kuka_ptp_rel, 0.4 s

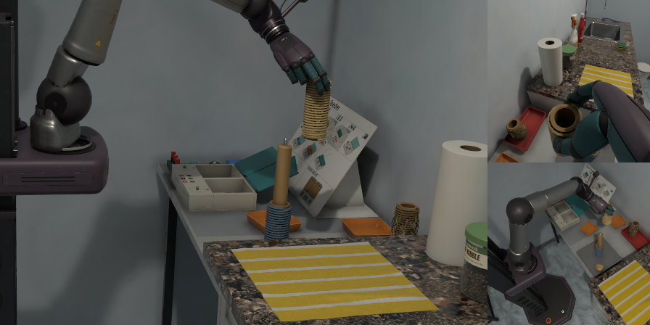R joints 23 21 41 93 113 -65 -38, 619 -37 428, 56 2 -83, 4 -100 0, 50, tips 15 14 124, 24 79 125, 6 78 125, -10 43 56, -22 42 51. Torso joints 724. Base. Camera -32 -1716 788, 27 92 -30, 96 -26 8

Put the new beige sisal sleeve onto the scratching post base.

PTP_REL {A1 6.20, A2 -8.45, A3 0.71, A4 3.32, A5 7.15, A6 3.03, A7 -6.96}
GRIP(35.5)
